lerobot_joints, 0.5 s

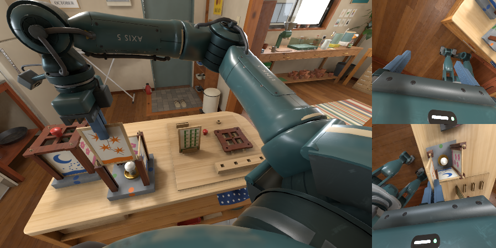R joints 108 19 -86 96 -72 98 12, 412 -25 296, 0 -1 -100, 92 -39 0, 4. L joints -4 116 23 109 120 -97 27, 352 385 342, 0 0 -100, 0 -100 0, 110. Torso joints 390. Base. Head -35 40. Camera 99 -49 528, 63 -44 -64, -57 -82 0
{"right_j1.pos": 108.0, "right_j2.pos": 18.9, "right_j3.pos": -86.3, "right_j4.pos": 95.7, "right_j5.pos": -72.0, "right_j6.pos": 98.0, "right_j7.pos": 11.8, "right_grip.pos": 3, "left_j1.pos": -4.5, "left_j2.pos": 115.9, "left_j3.pos": 22.6, "left_j4.pos": 109.1, "left_j5.pos": 120.2, "left_j6.pos": -96.6, "left_j7.pos": 27.2, "left_grip.pos": 100, "t1.pos": 390.2, "forward.pos": 0.0, "left.pos": 0.0, "turn_left.pos": 0.0, "pan.pos": -34.9, "tilt.pos": 39.9}

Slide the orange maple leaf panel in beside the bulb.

{"right_j1.pos": 103.3, "right_j2.pos": 19.9, "right_j3.pos": -91.2, "right_j4.pos": 100.2, "right_j5.pos": -77.1, "right_j6.pos": 91.6, "right_j7.pos": 13.5, "right_grip.pos": 0, "left_j1.pos": -4.5, "left_j2.pos": 115.9, "left_j3.pos": 22.6, "left_j4.pos": 109.1, "left_j5.pos": 120.2, "left_j6.pos": -96.6, "left_j7.pos": 27.2, "left_grip.pos": 100, "t1.pos": 390.1, "forward.pos": -0.2, "left.pos": -0.2, "turn_left.pos": 0.0, "pan.pos": -34.9, "tilt.pos": 39.9}
